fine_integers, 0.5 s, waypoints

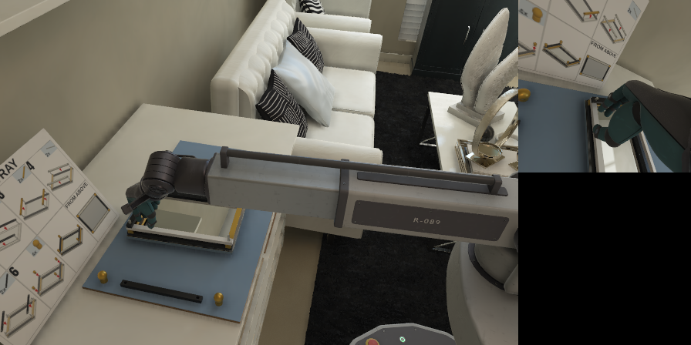R 827 76 101, -5 -2 -100, 88 -48 -3, 24, tips 15 28 122, 23 67 123, 6 67 123, -9 32 78, -18 32 70. Base. Camera 365 696 839, 22 -75 -63, -96 -29 2
82655,7601,10090,-26976,-15949,776,2417,1530,2784,12236,2349,6701,12304,621,6701,12315,-869,3154,7830,-1823,3238,7020,0,0,0

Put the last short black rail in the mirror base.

78176,14091,9772,-30473,-6650,674,2449,1547,2792,12237,2347,6721,12279,618,6756,12236,-886,3119,7715,-1786,3268,7079,-11,1,1
